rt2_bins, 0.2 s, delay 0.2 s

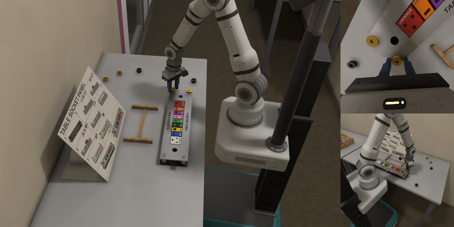R 418 -156 63, 0 0 -100, 60 80 0, 34. Base. Camera 179 1176 1145, 14 -72 -68, -98 -20 1

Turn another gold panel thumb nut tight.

0 128 128 128 128 128 39 205 128 128 128
